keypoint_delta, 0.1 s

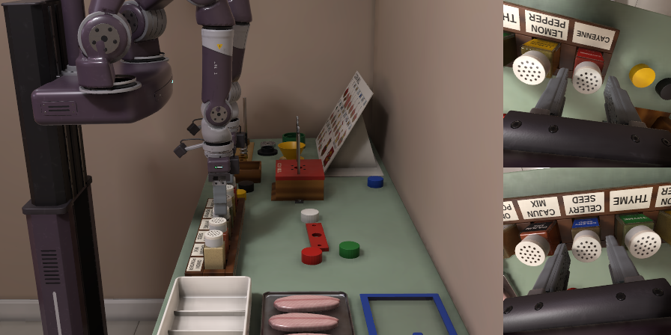R -88 533 1381, -1 100 0, -5 0 100, 50. L -77 533 1598, -1 100 0, 2 0 100, 50. Base. Camera 649, -1 31 95, 100 3 0

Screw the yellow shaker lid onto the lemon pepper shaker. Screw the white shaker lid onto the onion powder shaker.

R503482502501501500499501500 L501479502498500500500500500 B500500500
